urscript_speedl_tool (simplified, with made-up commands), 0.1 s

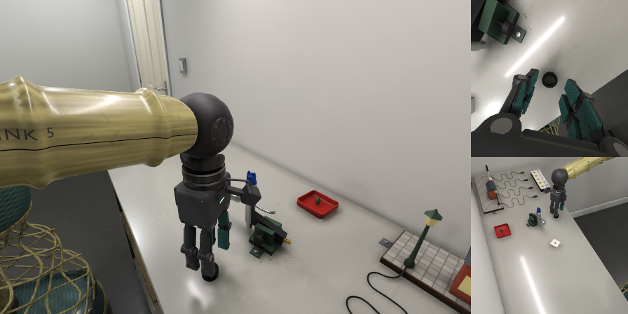R -46 311 278, 0 100 0, -38 0 -93, 48. Camera 1225, 0 42 91, 100 -1 0

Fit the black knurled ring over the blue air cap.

speedl(in_tool([-0.001, 0.003, 0.044, 0.00, 0.00, 0.00]), a=5)
rq_move(146)
